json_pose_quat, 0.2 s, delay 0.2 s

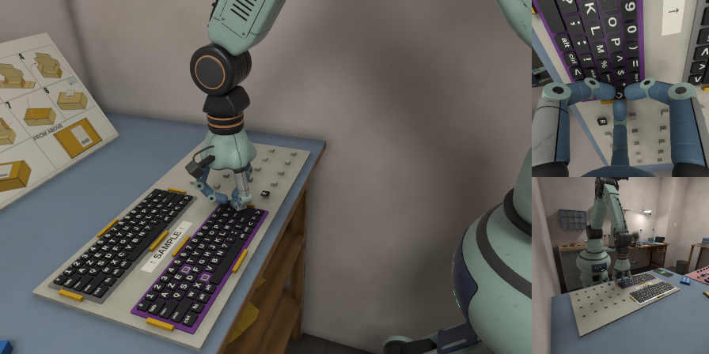R 448 -4 31, 1 0 -100, 77 -63 0, 13, tips 0 -16 133, 13 7 133, -12 6 133. Base. Camera 180 513 435, 31 -80 -52, -94 -35 -2
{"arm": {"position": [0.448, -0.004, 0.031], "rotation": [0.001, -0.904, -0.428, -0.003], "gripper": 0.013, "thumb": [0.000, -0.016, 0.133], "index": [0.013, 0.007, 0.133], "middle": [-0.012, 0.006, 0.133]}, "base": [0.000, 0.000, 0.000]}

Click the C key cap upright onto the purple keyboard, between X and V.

{"arm": {"position": [0.438, 0.051, 0.031], "rotation": [0.000, -0.691, -0.723, -0.003], "gripper": 0.000, "thumb": [0.000, -0.012, 0.130], "index": [0.007, 0.004, 0.129], "middle": [-0.006, 0.004, 0.129]}}
